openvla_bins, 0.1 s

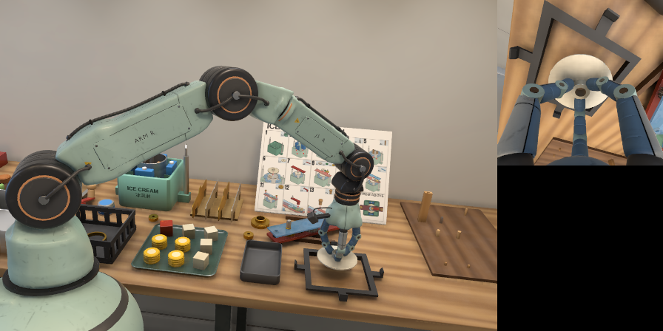R 227 221 1087, -6 92 39, 14 -38 91, 22, tips 0 -18 146, 16 9 146, -17 9 146. Base. Camera 679, 5 -92 -39

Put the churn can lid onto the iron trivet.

130 136 130 128 128 128 12 128 128 128 128 128 128 128 128 128 128 128 128
